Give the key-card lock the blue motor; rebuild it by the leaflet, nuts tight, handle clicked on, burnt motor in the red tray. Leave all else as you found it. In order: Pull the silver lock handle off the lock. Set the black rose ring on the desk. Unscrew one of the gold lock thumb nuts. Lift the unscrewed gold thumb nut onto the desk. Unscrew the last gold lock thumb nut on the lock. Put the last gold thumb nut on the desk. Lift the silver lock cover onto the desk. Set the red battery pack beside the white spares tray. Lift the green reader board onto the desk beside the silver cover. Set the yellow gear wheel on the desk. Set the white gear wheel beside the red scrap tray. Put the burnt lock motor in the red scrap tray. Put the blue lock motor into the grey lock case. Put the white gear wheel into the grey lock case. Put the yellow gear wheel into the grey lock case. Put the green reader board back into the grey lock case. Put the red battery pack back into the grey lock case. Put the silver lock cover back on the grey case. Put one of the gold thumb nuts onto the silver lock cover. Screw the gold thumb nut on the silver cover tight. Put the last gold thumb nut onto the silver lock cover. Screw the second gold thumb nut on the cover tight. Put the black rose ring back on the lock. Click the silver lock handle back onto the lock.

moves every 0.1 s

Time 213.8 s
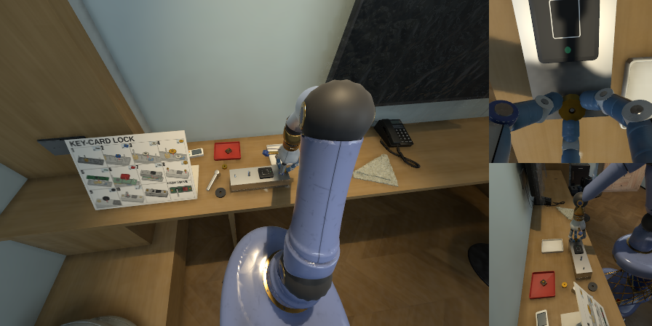C550 R542651370500600501552500585020t500483646i517509646m485509646e534535308

R499500500500562500500
R499500500500561500500
R499500500501560500500
R500500501501561501500
R500500501500561501500
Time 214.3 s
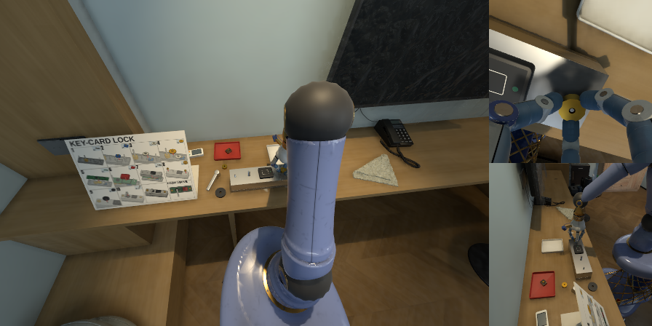C550 R542651370500600500599500489020t500483646i517509646m485509646e528536308

R500500501500561500500e482504504
R500500501500561500500t501510496i484493493m512492494
R500500501500560500500
R501501501500558500500t501508497i488495495m509494496
R501501500500539500500t500503499i496498499m504498499
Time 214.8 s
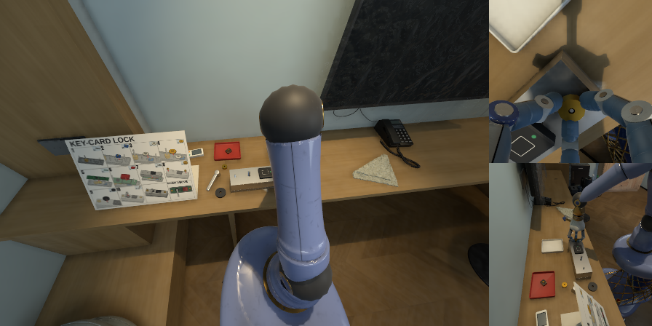C550 R542652370500600500544500410020t500483646i516510646m484508647e519538310

Rt500499500i501500500m500501500
R501501499500481500500t500499500i502500500m499501500
R501501499500454499500t500498499i502501499m499501499
R501500499500441499500t500498499i502501499m499501499
R500500500500439500500t500494500i505502500m496503500
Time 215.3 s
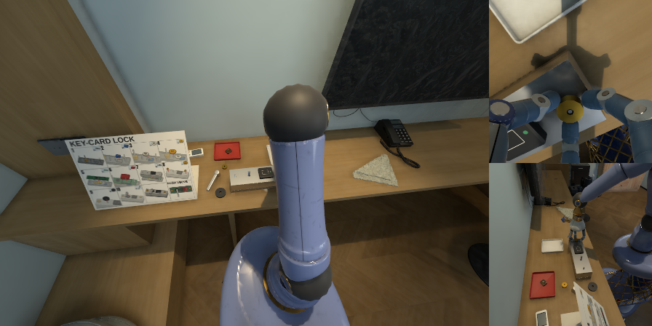C550 R542652370500600500568500427026t500479646i519511646m482510646e522537309

R500499500500438500500t500494500i503502500m495503500
R501499500500440500500
R500499500500439499500t500499500i501501500
R500500500500438499500
R500500500499439500500
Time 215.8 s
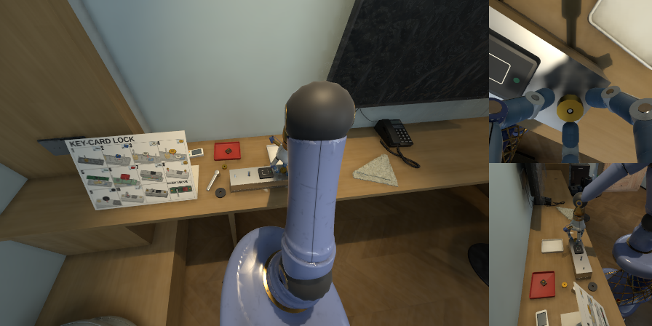C550 R542652370500600501595499530036t500474646i522513646m478513646e529536308

R500500500499439500500
R500499500500439500500
R500499500500440500500
R500500500499439499500
R500500500499439499500
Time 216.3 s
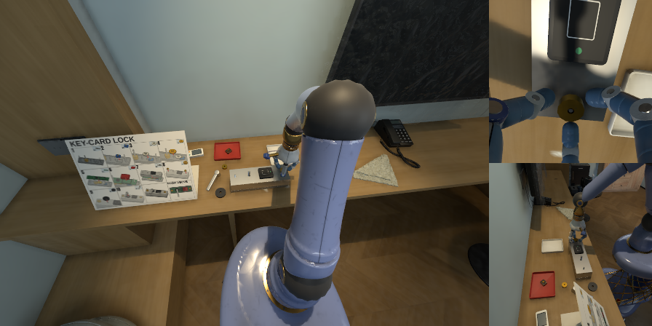C550 R542652370500600500515500599036t500474646i523513646m478513646e535535308

R500500500499439500500
R500500500500439500500
R500500500500440499500
R500500500499439499500
R500500500499439499500
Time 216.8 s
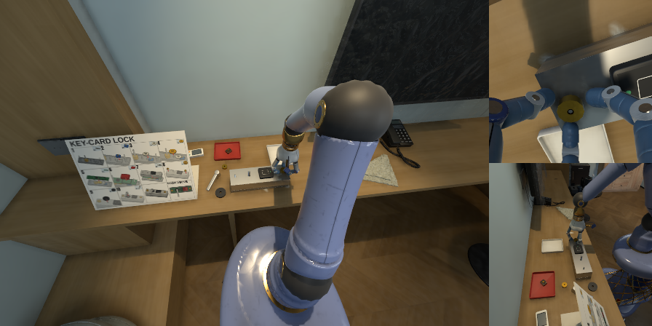C550 R542652370500600500417500556036t500474646i523513646m478513646e541535308

R500500500499440500500
R500500500499440500500
R500500500499439500500t500501500i499499500m501499500
R500500500500439499500t500502499i497499499m504498499
R500500499500444499500t500501500i499500500m502499500
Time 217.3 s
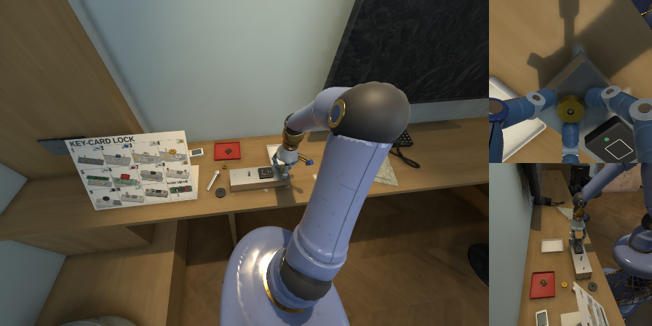C550 R542652370500600500413500450034t500475646i522512646m479512646e546535307

R500500500500460500500t500504501i497499501m504498501
R500500500500480500500t500503501m503498501
R500500500500493500500t500504500i497498500m504497500
Rt500506500i495497500m505497500
Rm505497500
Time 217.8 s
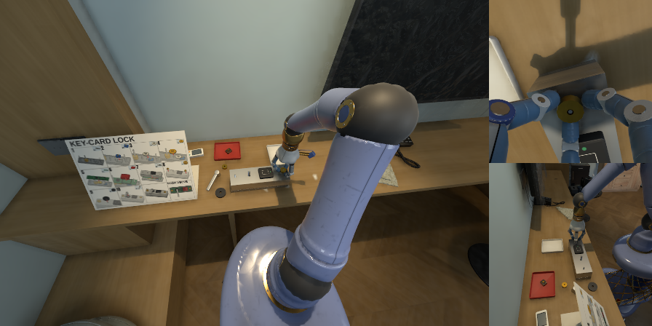C550 R542652370500600501439500421024t500480647i518510647m483510647e549536307

Rt500500499i496497500m501500499
R500500499500504500500t500504498i496498498m506497497
R500500500500525500500t500509496i492495495m511494494
R500499500500547500500t500510496i491495495m512493494
R500499500500559500500i490496495m512491494
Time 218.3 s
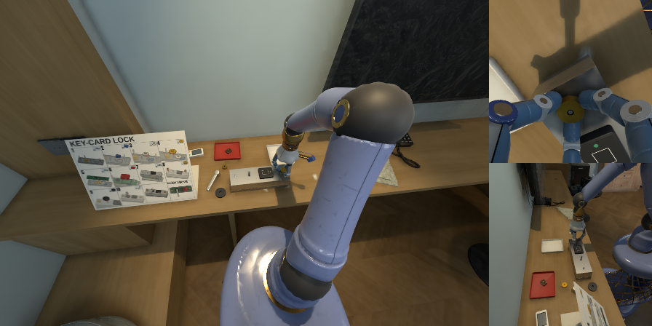C550 R542652370500600500421500438021t500481647i517508646m485511647e547536307

R500499500500560500500t500510496i488496494m512490493
R500499500501561500500t500511495i486496493m513488492
R500499500501562500500i485496493m514488492
R500499500501561501500
R500499500501561501500m514488492
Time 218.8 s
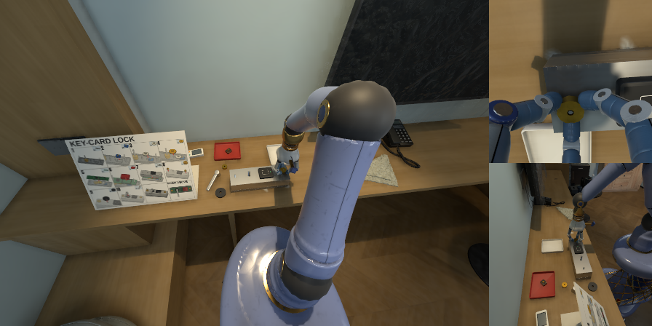C550 R542652370500600500416500554020t500482646i516508646m485510647e541535308

R500499500501560500500m513488492
R500499500500561500500
R500499500500560500500
R501499500501562500500
R501499500501562500500
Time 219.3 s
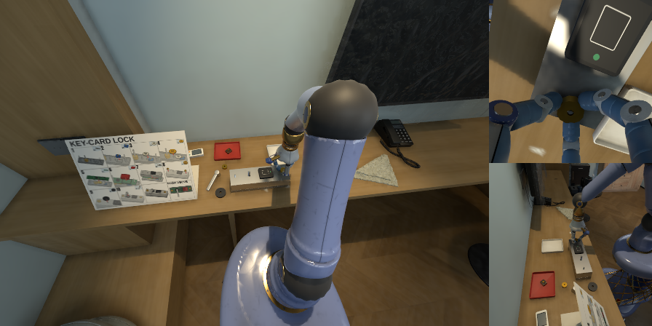C550 R542652370500600500511500599020t500482646i516508646m485510647e535535308

R501499500501561501500
R501499500500561500500i485497493m513487491
R501499500500561500500
R501499500501561500500
R501499499501561500500
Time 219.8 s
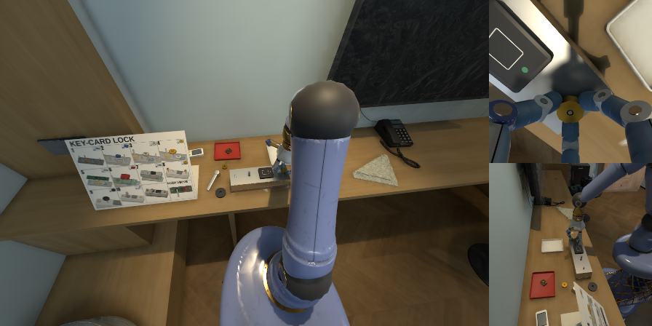C550 R542652370500600500594500533020t500482646i516509646m484509647e530536309

R500499499500561500500
R500499499500561500500
R500499499500560500500
R500499499500561500500
R500499499500562500500
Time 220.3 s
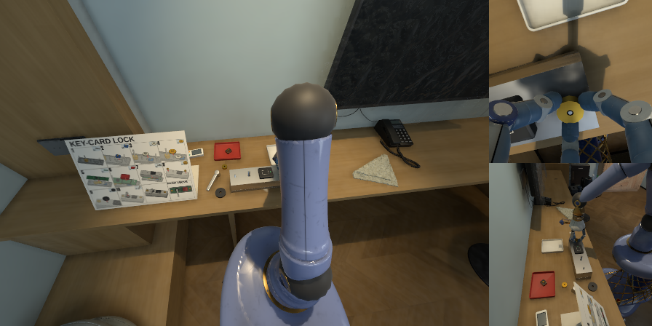C550 R542652370500600499579500439020t500482646i515509646m484509647e523537310

R500499499500558500500t500508496i489497495m510491494
R500499499500538499500t500503499i496499499m504497498
R500499499500515499500t500499500i501500500m499500500
R500499500500482500500t500499500i501501500m499500500
R500499500500454500500t500499500i501502500m498501500
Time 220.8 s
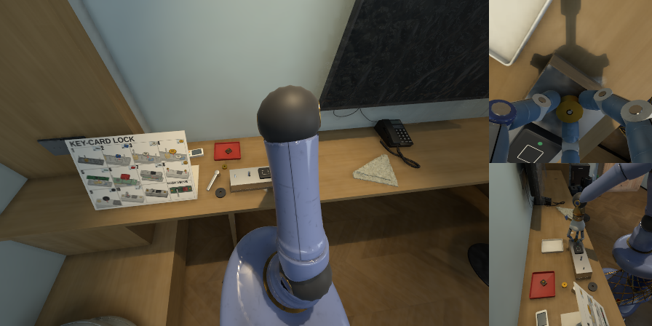C550 R543652370500600500533500406024t500479647i517509646m482510647e519538310

R500499500500441500500t500498500i502502500
R500499500500439500500t500495500i505503500m495504500
R500499500500440500500
R500500500500438500500m497502500
R500500500500440500500
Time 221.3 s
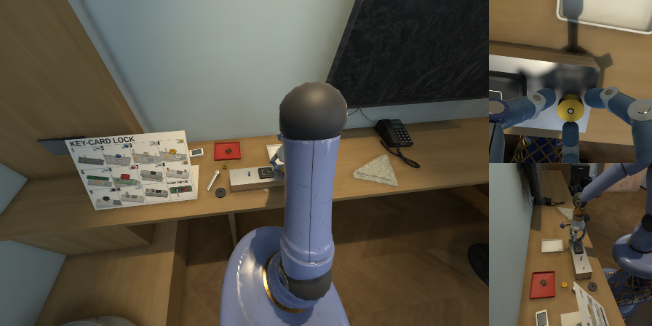C550 R542652370500600500599500487035t500475647i522512646m477513647e527536309

R500499500500440500500m500500499
R500499500499439500500
R500500500499440499500
R500500500500439500500
R500500500500439500500
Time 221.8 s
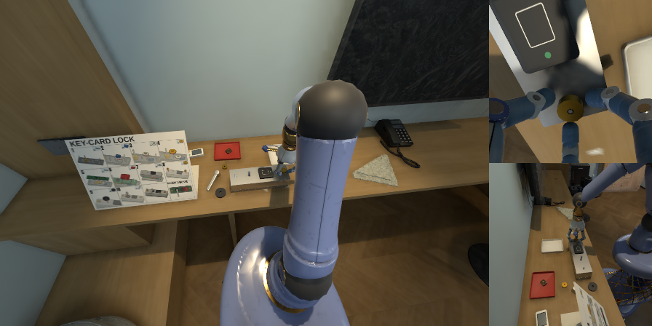C550 R542652370500600500556500583035t500474647i522513646m478513646e533535308

R501499500499439500500
R500500500499440500500
R500500500499439500500
R500500500499439500500
R500500500499439500500
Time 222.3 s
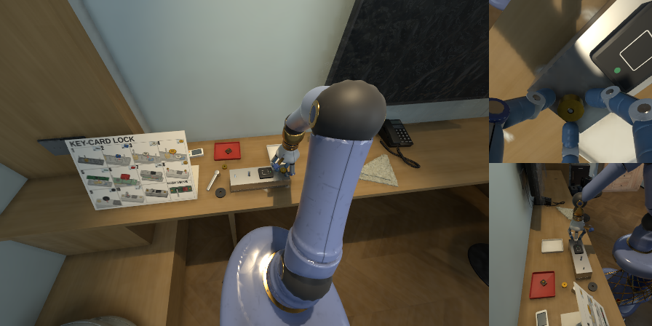C550 R542652370500600499450501586036t500474647i522513646m477513646e539535308

R500500499500439500500
R500500499500440500500
R500499500499440500500
R500500501499439499500
R500500500499439499500t500501500i499500500m501499500
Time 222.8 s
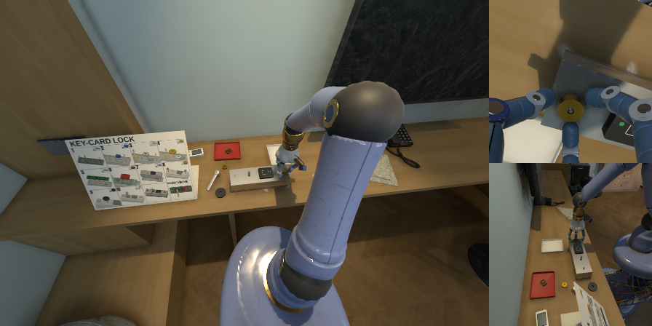C550 R542652370500600499400500504036t500474647i522513646m477513646e545535308

R500500499499440500500t500504499i496498499m504498499
R500500500499442500500t500503500i498499500m501499500
R500500500500460500500t500505500i496498500m504498500
R500500500500480500500t500505500i497498500
R500500500500492500500t500505500i496498500m504498500
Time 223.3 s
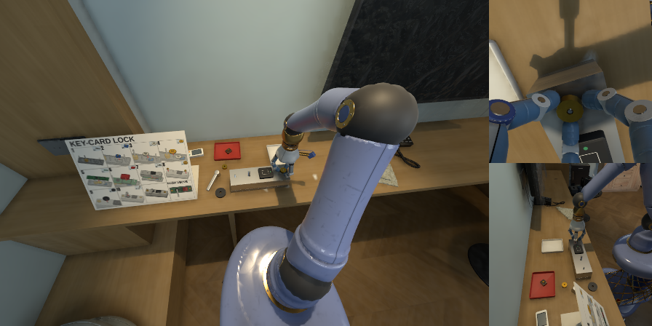C550 R542652370500600500437500422026t500480647i518511646m481511646e549536308

Rt500501500i496498500m504498500
Ri501500500m504498500
Rt500504498i497498498m503498498
R500500500500505500500t500509497i492495496m507496496
R500500500501525501500t500510496i490494495m508495495
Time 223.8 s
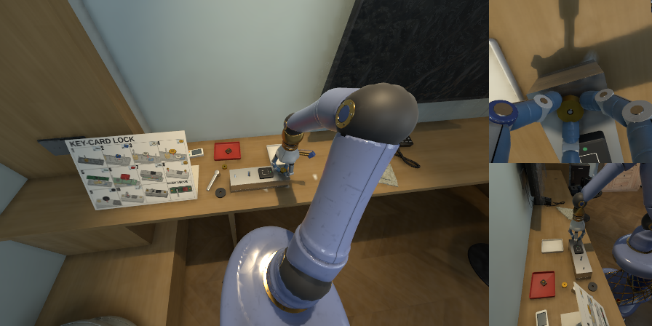C550 R542652370500600500434500425022t500482647i517509646m484510646e549536308

R500499500501548501500m508495496
R500499500501559501500i490495495m508494496
R499499500500561500500t500510496i488495495m509492495
R499499500500561500500t500511495i487494494m510491494
R499499500501561501500i486494494m511491494
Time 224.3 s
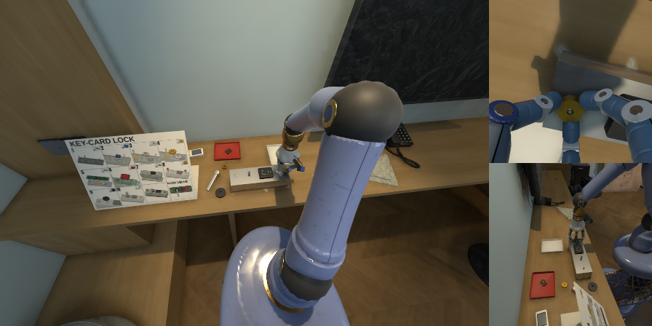C550 R542652370500600500403500522021t500482647i516509646m484510646e544535308

R500499500501561501500i487494494
R500499500500561500500
R500499501500560500500
R500499501501561500500
R500499500501561501500
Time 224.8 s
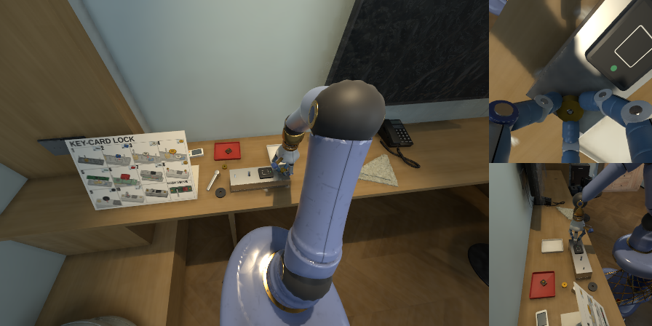C550 R542652370500600500477500597021t500482647i516509646m484510646e538535308

R500499500501561501500
R500499500500562500500
R500499500500561500500
R501499500500561500500
R501499500501560501500
